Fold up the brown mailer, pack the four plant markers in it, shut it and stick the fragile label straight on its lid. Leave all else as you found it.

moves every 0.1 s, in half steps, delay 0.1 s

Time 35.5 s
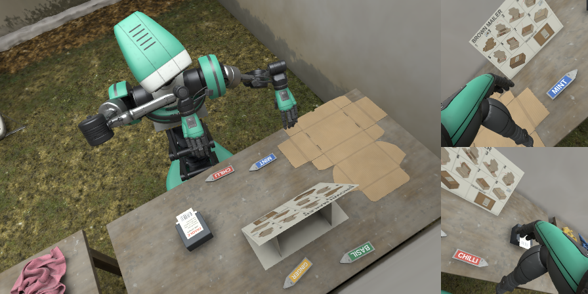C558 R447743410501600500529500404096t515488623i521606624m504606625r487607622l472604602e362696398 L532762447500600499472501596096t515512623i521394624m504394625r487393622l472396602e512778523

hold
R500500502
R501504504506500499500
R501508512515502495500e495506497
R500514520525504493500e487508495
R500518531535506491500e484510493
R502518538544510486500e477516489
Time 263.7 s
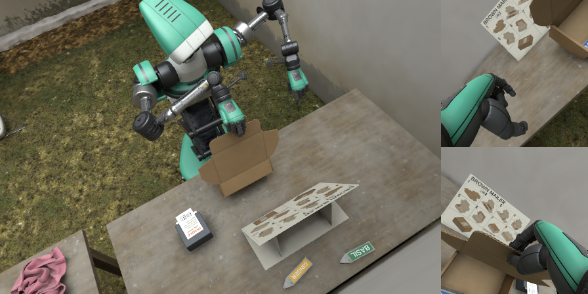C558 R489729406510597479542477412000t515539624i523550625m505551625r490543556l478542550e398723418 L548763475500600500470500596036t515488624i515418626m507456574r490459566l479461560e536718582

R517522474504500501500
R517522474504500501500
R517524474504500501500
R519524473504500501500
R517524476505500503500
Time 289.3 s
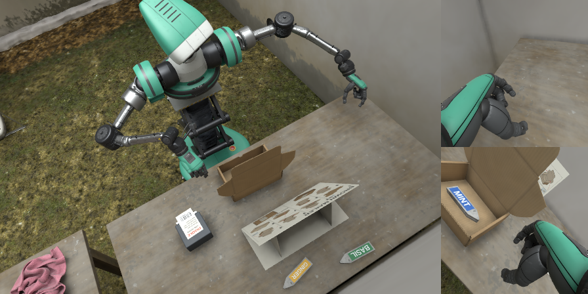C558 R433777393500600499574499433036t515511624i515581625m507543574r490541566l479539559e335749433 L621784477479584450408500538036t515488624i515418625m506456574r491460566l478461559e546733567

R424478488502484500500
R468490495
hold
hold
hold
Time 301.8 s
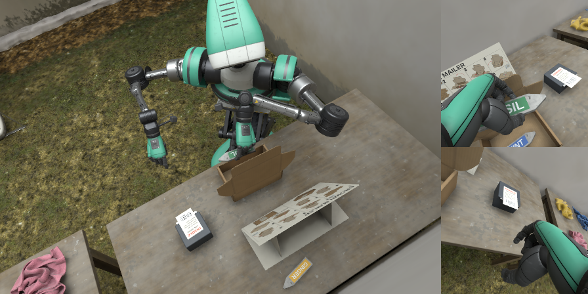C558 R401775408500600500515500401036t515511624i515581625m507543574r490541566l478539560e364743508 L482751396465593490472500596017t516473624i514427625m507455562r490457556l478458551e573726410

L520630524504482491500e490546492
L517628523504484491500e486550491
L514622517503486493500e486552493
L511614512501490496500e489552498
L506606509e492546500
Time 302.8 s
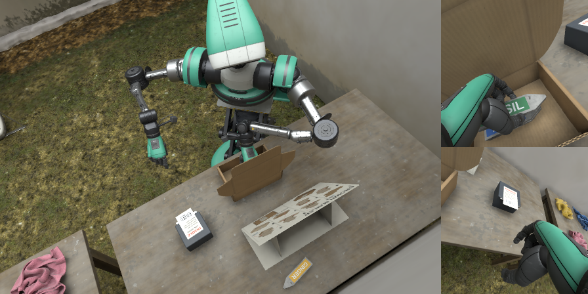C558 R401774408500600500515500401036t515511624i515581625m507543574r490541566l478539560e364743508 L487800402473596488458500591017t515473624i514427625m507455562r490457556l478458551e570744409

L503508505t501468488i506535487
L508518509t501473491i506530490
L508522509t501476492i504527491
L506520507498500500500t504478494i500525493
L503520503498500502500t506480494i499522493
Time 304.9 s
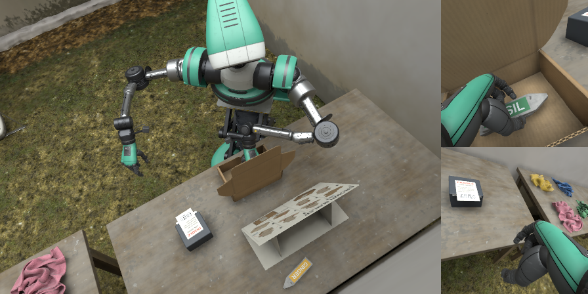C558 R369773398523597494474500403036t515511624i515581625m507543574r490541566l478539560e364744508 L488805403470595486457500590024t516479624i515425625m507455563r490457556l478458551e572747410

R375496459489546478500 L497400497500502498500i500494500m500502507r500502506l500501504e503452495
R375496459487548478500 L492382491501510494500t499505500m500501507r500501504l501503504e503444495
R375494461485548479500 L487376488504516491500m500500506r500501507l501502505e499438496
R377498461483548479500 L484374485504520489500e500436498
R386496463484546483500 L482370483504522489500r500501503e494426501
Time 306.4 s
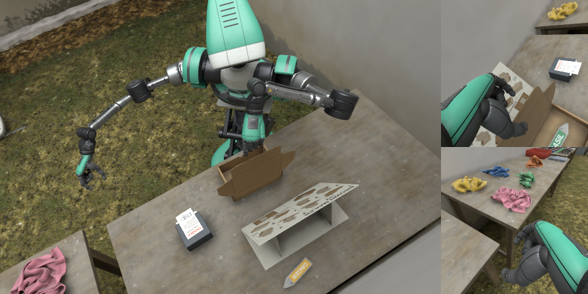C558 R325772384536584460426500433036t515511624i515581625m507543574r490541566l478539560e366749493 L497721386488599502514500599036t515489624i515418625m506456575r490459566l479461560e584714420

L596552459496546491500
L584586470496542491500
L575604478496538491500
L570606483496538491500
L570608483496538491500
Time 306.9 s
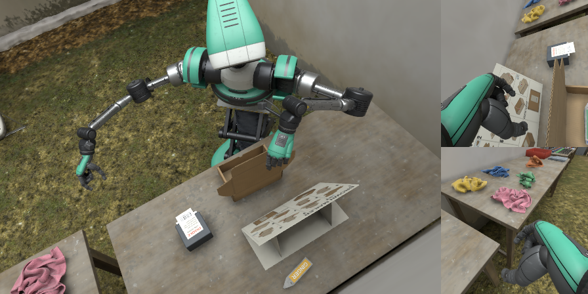C558 R325772384536584460426500433036t515511624i515581625m507543574r490541566l478539560e366749493 L520738377496600502549500587036t515489624i515418625m506456575r490459566l479461560e603728435

L566600484496536493500
L543566489497522495500
hold
L500502500500502500500
hold
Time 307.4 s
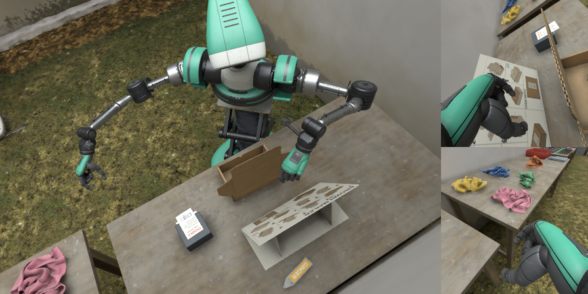C558 R325772384536584460426500433036t515511624i515581625m507543574r490541566l478539560e366749493 L530754374500600500566500575036t515489624i515418625m506456575r490459566l479461560e608732443

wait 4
L500500500
hold
hold
B500499501
B500497506
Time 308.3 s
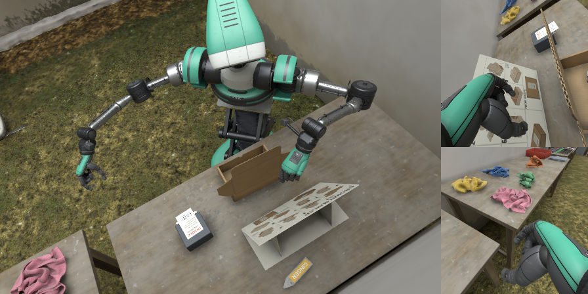C558 R325772384536584460426500433036t515511624i515581625m507543574r490541566l478539560e366749493 L530755374500600500566500575036t515489624i515418625m506456575r490459566l479461560e608732443

B500494513
B500491521
B501487528
B501483535
B501480541
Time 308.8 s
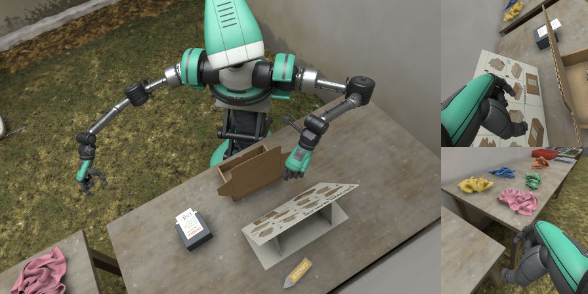C558 R329772374539584462430500428036t515511624i515581625m507543574r490541566l478539560e362749484 L535755378500600500561500579036t515489624i515418625m506456575r490459566l479461560e607732454

B501477547
B501474554
B501472560
B502470566
B503467570
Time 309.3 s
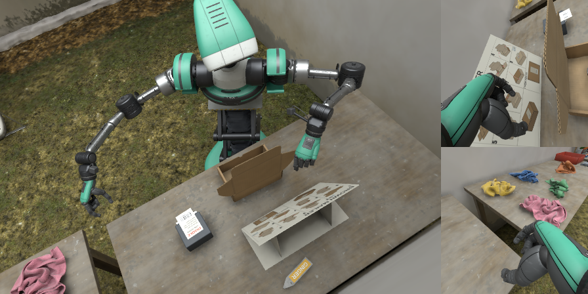C558 R344772349545584470445500417036t515511624i515581625m507543574r490541566l478539560e356749461 L545754390500600500545500589036t515489624i515418625m506456575r490459566l479461560e603732479

B503464575
B503462578
B503461582
B503460585
B503459588
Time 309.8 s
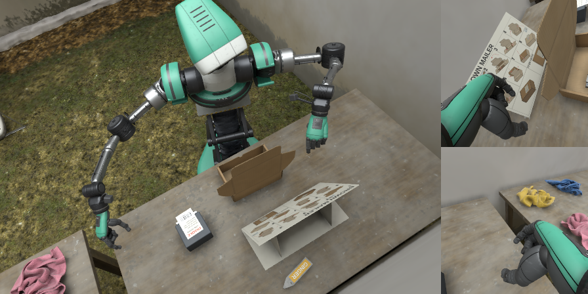C558 R374772316552584483469500405036t515511624i515581625m507543574r490541566l478539560e355749427 L556754411500600500519500598036t515489624i515418625m506456575r490459566l479461560e587732513

B504458589
B504457590
B504457591
B504457591
B504458590
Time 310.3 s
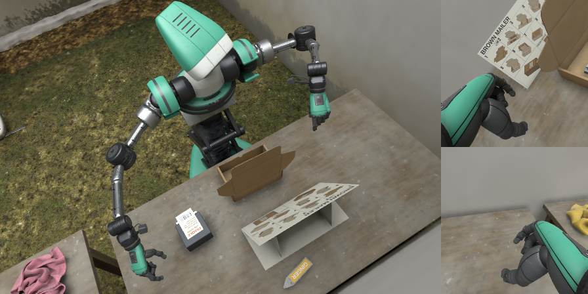C558 R418772291554584501501500400036t515511624i515581625m507543574r490541566l478539560e366749390 L562754438500600500488500599036t515489624i515418625m506456575r490459566l479461560e559732545

B503458588
B503459586
B504460584
B504462581
B503463578
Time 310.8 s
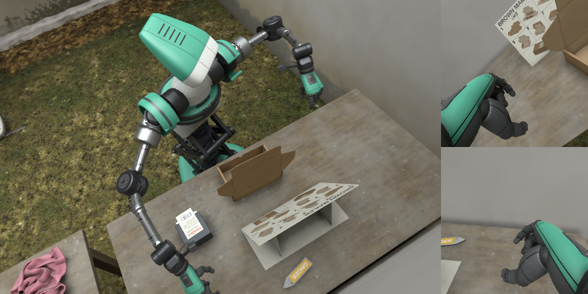C558 R466772281552584517531500405036t515511624i515581625m507543574r490541566l478539560e386749360 L559754464500600500458500591036t515489624i515418625m506456575r490459566l479461560e524732565

B502465574
B502467569
B502470563
B502473558
B501475553
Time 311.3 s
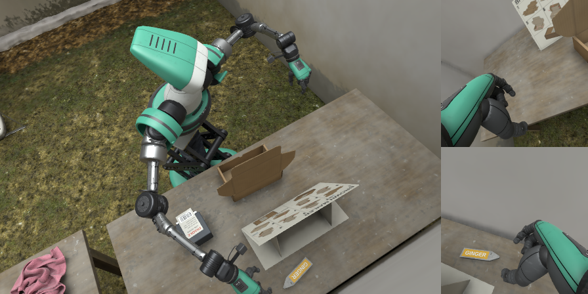C558 R506772283546584529553500415036t515511624i515581625m507543574r490541566l478539560e408749341 L551754484500600500437500578036t515489624i515418625m506456575r490459566l479461560e493732573

B501478546
B501481539
B501485532
B500488526
B500491519
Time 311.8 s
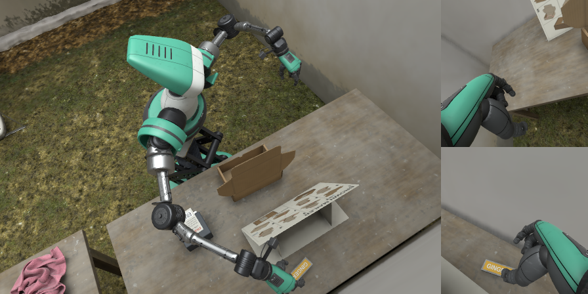C558 R529772289541584535565500424036t515511624i515581625m507543574r490541566l478539560e422749333 L544754494500600500426500568036t515489624i515418625m506456575r490459566l479461560e475732574

B500494511
hold
hold
hold
hold
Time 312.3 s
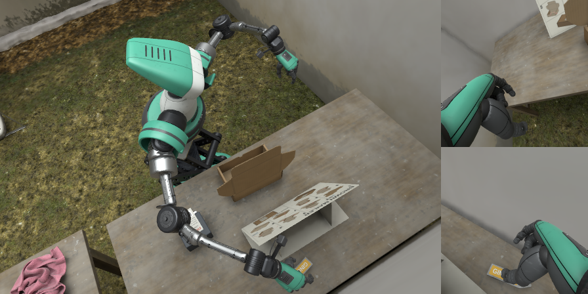C558 R533772291540584536567500426036t515511624i515581625m507543574r490541566l478539560e424749332 L542755496500600500425500566036t515489624i515418625m506456575r490459566l479461560e473732574

hold
R482542492500502500500
R468584486500504500500
R468604486
R482594492
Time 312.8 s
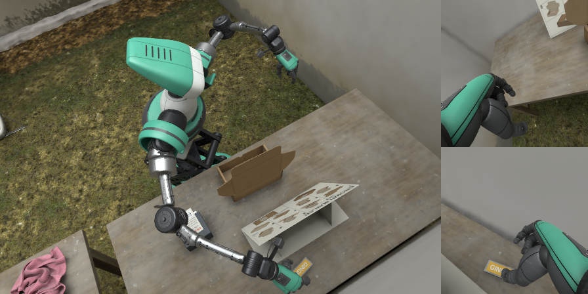C558 R529783289541584536566500425036t515511624i515581625m507543574r490541566l478539560e419752331 L542755496500600500425500566036t515489624i515418625m506456575r490459566l479461560e473732574

R493590497
R500586502
R508574509
R513562514
R518550519
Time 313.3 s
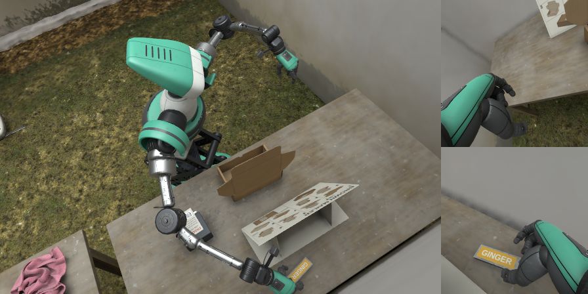C558 R529804290541584536566500425036t515511624i515581625m507543574r490541566l478539560e420759334 L542755496500600500425500566036t515489624i515418625m506456575r490459566l479461560e473732574

R520546518
R516536515
R508528509
R503516503
hold
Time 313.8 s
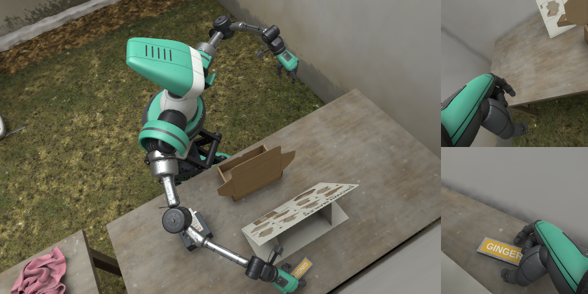C558 R532814293541584536566500425036t515511624i515581625m507543574r490541566l478539560e424763336 L542755496500600500425500566036t515489624i515418625m506456575r490459566l479461560e473732574

Rt500501500
hold
Rt500503500i500497500
Rt500505500i500495500
hold
Rt499505500i500495500
Rt499504500i500495500
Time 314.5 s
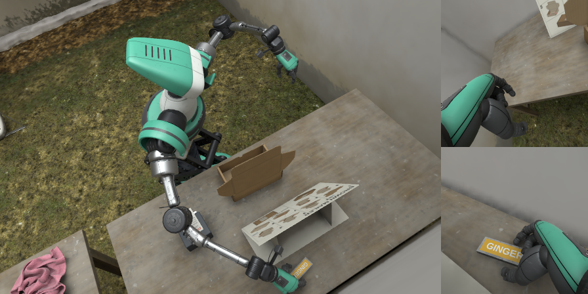C558 R533814293541584535566500425032t516514624i515579625m507543574r490541566l478539560e424763336 L542755496500600500425500566036t515489624i515418625m506456575r490459566l479461560e473732574

Rt499504500
Rt499504500i500496500
Rt499504500i500496500
Rt499504500
Rt499505500i500496500
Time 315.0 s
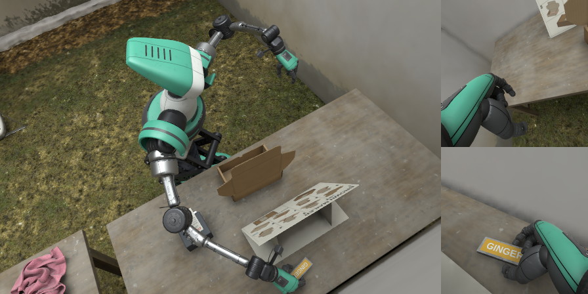C558 R533814293541584535566500425026t516518625i515575625m507543574r490541566l478539560e424763336 L542754496500600500425500566036t515489624i515418625m506456575r490459566l479461560e473732574

Rt499505500i499500500
Rt499505500
Rt499505500
Rt499505500
Rt499505500
Rt499507498i501493499
Rt500521494i502478495m500500498r500500498l500501498
